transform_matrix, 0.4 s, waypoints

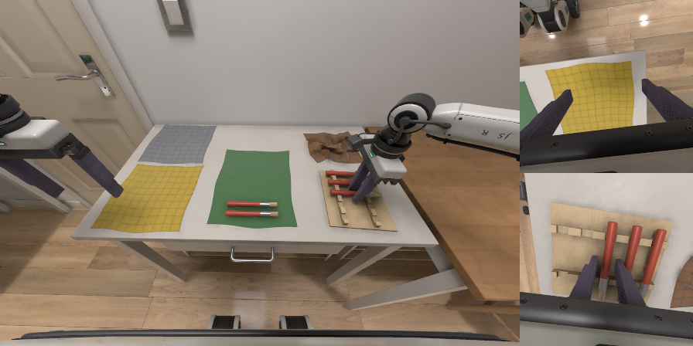R 457 -290 829, 0 0 -100, 100 -8 0, 32. L 380 394 942, 0 0 -100, 0 100 0, 128. Base. Head 0 48. Camera 149 0 1259, 67 0 -74, 0 -100 0
right matrix: 0.079 0.997 -0.002 0.457 0.997 -0.079 -0.002 -0.290 -0.003 -0.001 -1.000 0.829; gripper: 0.032
left matrix: -1.000 0.000 0.000 0.380 0.000 1.000 0.000 0.394 0.000 0.000 -1.000 0.942; gripper: 0.128
base: 0.000 0.000 0.000
head: 0.002 0.839

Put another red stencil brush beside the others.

right matrix: 0.078 0.997 -0.002 0.457 0.997 -0.078 -0.002 -0.290 -0.002 -0.002 -1.000 0.830; gripper: 0.026
